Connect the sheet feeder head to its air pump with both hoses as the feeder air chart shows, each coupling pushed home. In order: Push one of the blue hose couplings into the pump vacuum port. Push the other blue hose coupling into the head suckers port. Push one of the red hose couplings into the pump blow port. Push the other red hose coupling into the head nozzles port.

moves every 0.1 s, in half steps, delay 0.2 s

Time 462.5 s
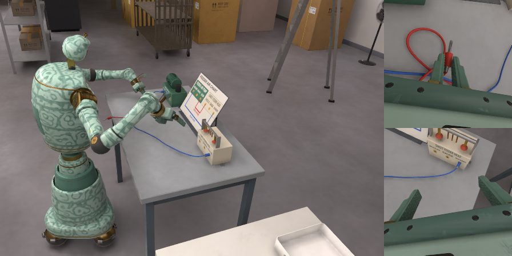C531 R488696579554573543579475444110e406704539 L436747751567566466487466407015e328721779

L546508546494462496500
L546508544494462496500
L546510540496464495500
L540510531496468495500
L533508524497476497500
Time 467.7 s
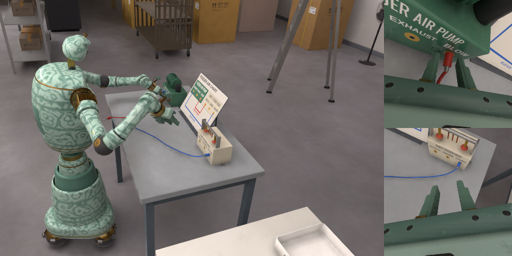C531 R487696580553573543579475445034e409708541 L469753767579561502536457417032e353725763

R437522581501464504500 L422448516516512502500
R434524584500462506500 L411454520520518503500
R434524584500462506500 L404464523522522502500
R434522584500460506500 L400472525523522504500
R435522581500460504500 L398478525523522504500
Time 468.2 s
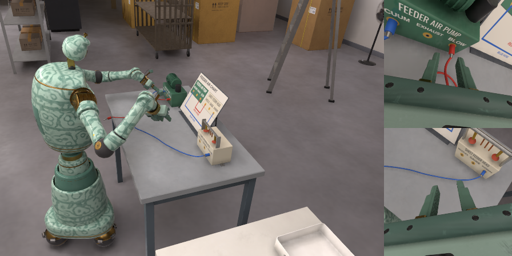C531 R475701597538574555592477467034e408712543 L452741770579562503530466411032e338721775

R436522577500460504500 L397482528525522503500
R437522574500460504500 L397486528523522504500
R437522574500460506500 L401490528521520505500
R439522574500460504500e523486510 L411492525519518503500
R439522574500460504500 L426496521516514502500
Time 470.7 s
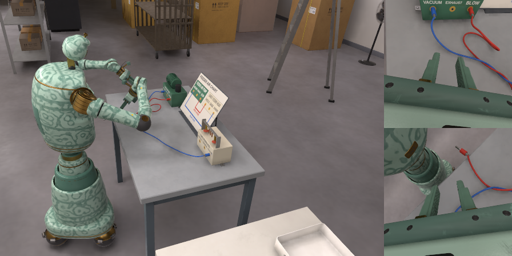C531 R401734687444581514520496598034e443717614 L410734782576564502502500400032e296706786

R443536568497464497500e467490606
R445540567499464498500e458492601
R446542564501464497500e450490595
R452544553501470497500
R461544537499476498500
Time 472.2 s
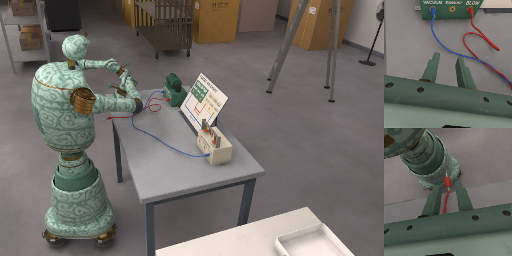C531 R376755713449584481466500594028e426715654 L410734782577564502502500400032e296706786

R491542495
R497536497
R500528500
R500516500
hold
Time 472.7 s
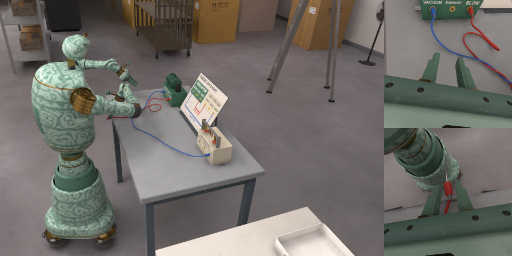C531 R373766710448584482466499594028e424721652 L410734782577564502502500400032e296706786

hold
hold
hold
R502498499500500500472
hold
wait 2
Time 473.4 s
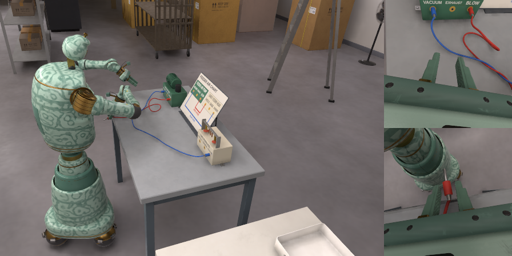C531 R373768711449584482466499594028e424722652 L410734782577564502502500400032e296706786

hold
hold
R500496500
R503476501500508500500
R505454502498518501500e511498489
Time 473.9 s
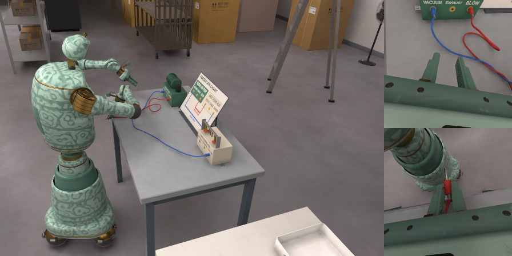C531 R373768711448584482466499594014e424722652 L410734782577564502502500400032e296706786

R509448501499528503500
R511452500497534503500
R514454497497538503500
R517456495497540503500
R522460491498540505500
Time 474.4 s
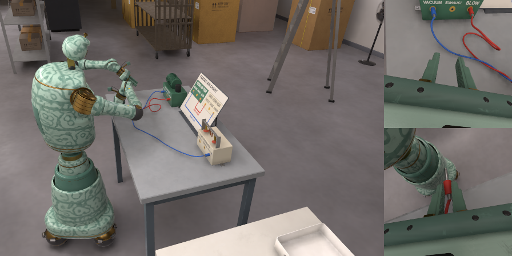C531 R376757711445583492487500599014e427722648 L410734782577564502502500400032e296706786

R525462488498538505500
R528464484498538505500
R532468483498540505500e512520454
R535472480498540505500e509522451
R537474479498538505500
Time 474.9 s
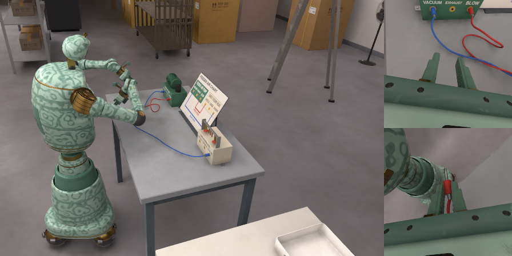C531 R382747708442581511523502597014e432725637 L410734782577564501502500400032e296706786

R539476478498538505500
R538480476498540505500
R540482476500540504500
R541484473500538504500
R543484472500538504500
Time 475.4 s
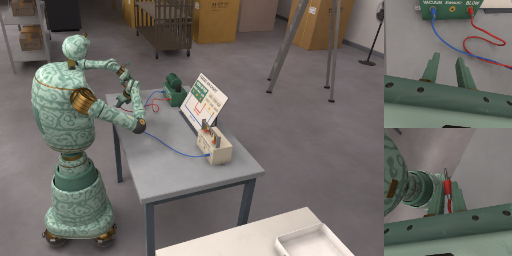C531 R392741702446578531555506583014e434730624 L410734782577564501502500400032e296706786

R545486472500540504500e496516446
R547488471500540504500
R547490471500538504500
R548490470500538504500
R550492467500538504500
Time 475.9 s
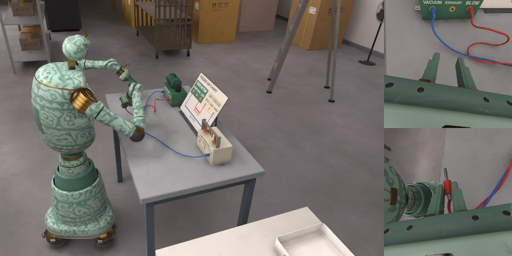C531 R404738695457576548581508559014e434734609 L410734782577564501502500400032e296706786

R551494467501540504500
R551494467501540504500
R551494465501540504500e480512450
R552496464501538504500e478512451
R554498463501538504500
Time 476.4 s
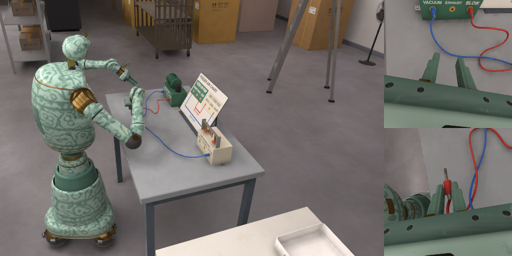C531 R417736686474574561596511527014e432735594 L410734781577564501502500400032e296706786

R556498463503540503500
R558500462503540503500
R559500459503540503500
R561502459503540503500
R563502458503540503500
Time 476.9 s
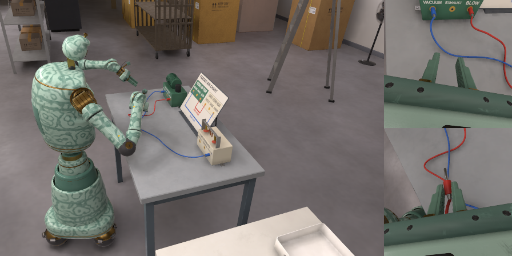C531 R432735676495572569599514493014e426737581 L410734781577564501502500400032e296706786

R562504456503538503500e473506465
R563504453503540503500e473508470
R567506452503540503500e472506472
R569506451503540501500e475504475
R572508448503540501500e474506478
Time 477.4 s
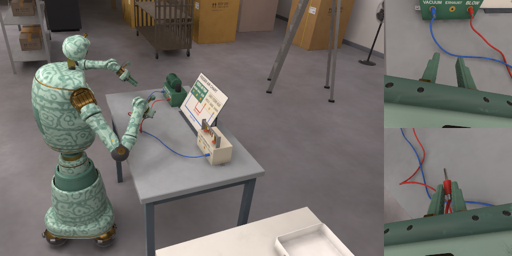C531 R449736665517569570589519459014e419738571 L410734782577564502502500400032e296706786

R573510445503540501500e476508484
R577510444504540500500
R580512442504540500500
R582514440503538501500
R577514444502534499500e496492484
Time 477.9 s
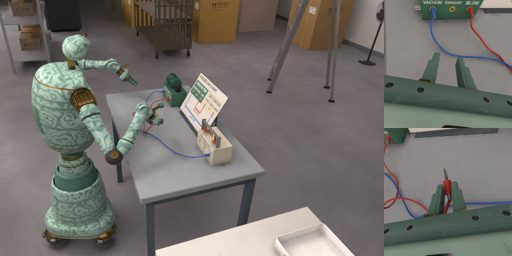C531 R468738650540567562570522432014e412740566 L410734782577564502502500400032e296706786

R548510464502522499500e499488486
R518504486
hold
hold
hold
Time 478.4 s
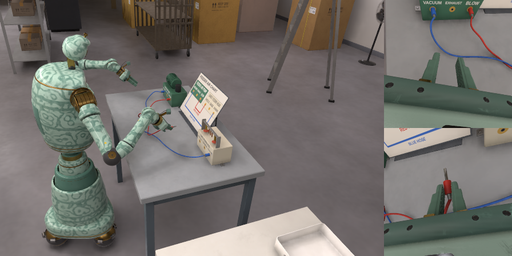C531 R480741641552566554555523420014e410739563 L410734781577564502502500400032e296706786

hold
hold
R498498501
hold
R500498500
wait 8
R525504482500510500500
R552512462502518499500
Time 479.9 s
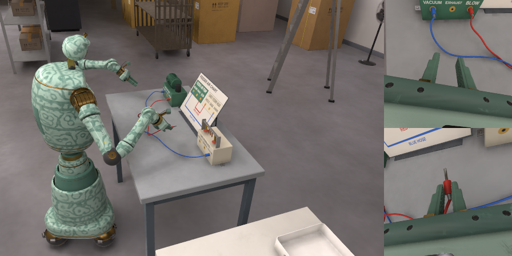C531 R480741641551566554555523420014e411739563 L410734782577564502502500400032e296706786

R573518450502524499500e505490491
R580520447502524499500e510488494
R581520449502522499500
R575522455502518499500
R563520469502512499500
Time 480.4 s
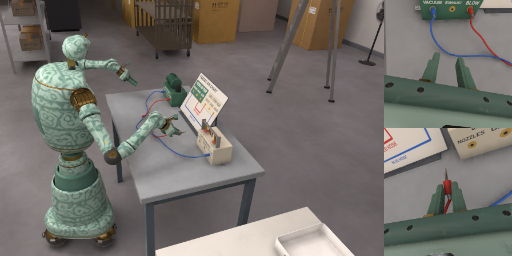C531 R496744631560565546541525412014e412738562 L410734781577564502502500400032e296706786

R548518479
R526510490499504498500
R509502496
hold
hold
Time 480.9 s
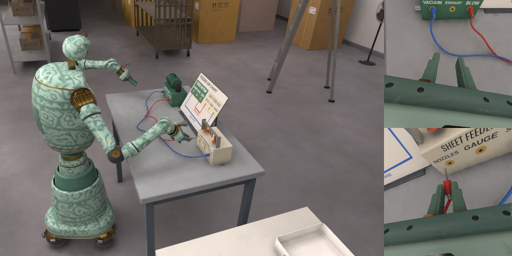C531 R508749625564565542534525410014e415738566 L410734781577564502502500400032e296706786

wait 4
R504510499
R507522497501500502500
R513528499499500503500
R516524502
R517514506
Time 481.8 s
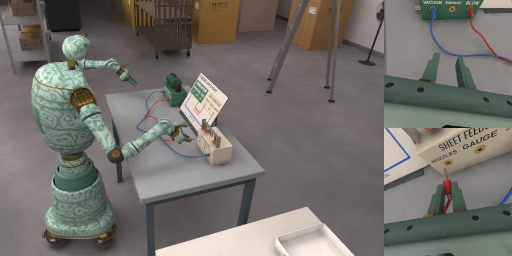C531 R509751624563565542534526409014e415739567 L410734782577564502502500400032e296706786

R519506505500502500500
R520502507
R520498507e516492509
R518498508e517486506
R520498507e517486506
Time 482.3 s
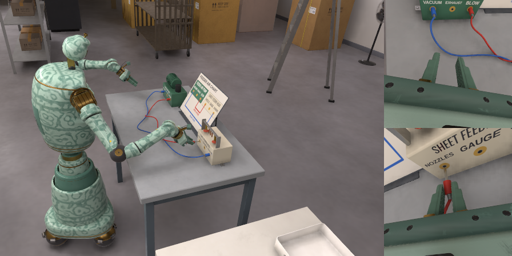C531 R514755626563566541533525409014e418739571 L410734781577564502502500400032e296706786

R521498509e517490510
R523498508
R523498508
R523498508
R525498509
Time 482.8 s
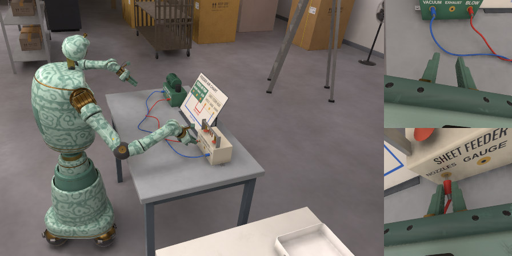C531 R519755627562567541533526409014e423736573 L410734781577564502502500400032e296706786

R527498509
R525498509
R520498507
R520498507
hold
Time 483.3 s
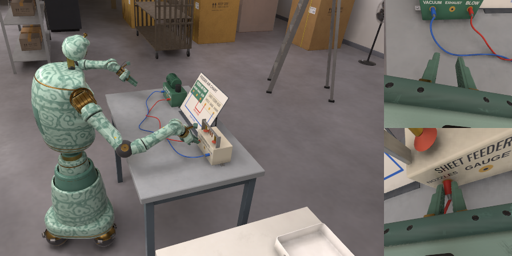C531 R522755628562567541533526409014e425735575 L410734781577564502502500400032e296706786

R508498503
R499498498
R497498499
hold
hold
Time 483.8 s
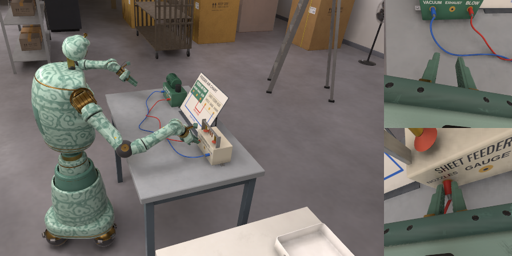C531 R522755628563566541533525409014e424736574 L410734782577564502502500400032e296706786

hold
R498498501502500499537
hold
hold
hold
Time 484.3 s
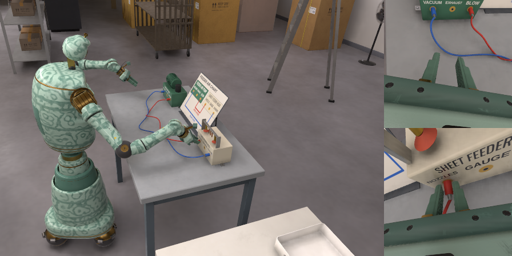C531 R521755628563566541533526409050e424736574 L410734782577564502502500400032e296706786

R497498499
R487482490
R477464479
R467446470
R459440467
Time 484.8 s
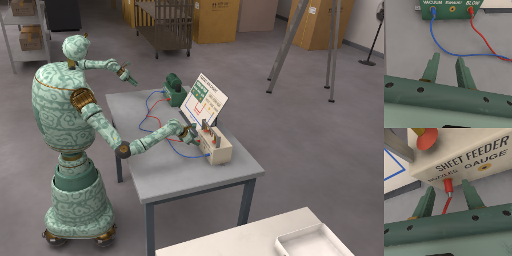C531 R520752627563565541533526409051e423736573 L410734782577564502502500400032e296706786

R449436462e476474445
R443438460e472474445
R441446461e469476448
R443456465e469480454
R452468472e471486464
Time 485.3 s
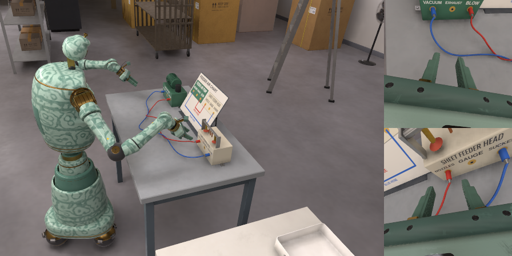C531 R508737618564565541533526409051e417730560 L410734781577564502502500400032e296706786

R461478479e475492475
R478488487e487496488
hold
hold
hold
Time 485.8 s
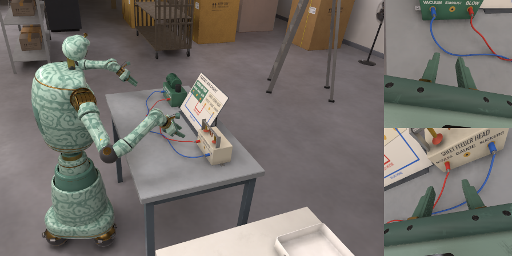C531 R498731613563565542533526409051e410727552 L410734781577564502502500400032e296706786

hold
hold
hold
hold
hold
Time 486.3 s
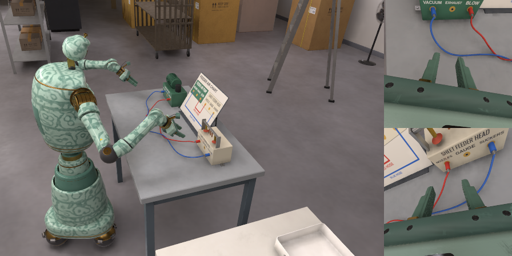C531 R498731613563565542533526409051e411727552 L410734781577564502502500400032e296706786

hold
hold
hold
hold
hold
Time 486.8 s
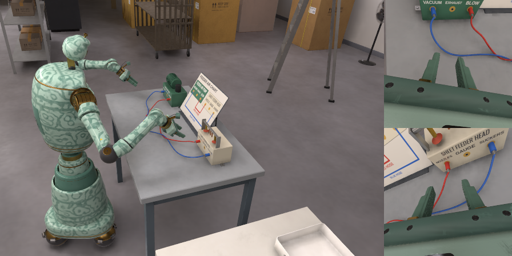C531 R498731613563566542533526409051e411727552 L410734781577564502502500400032e296706786

done
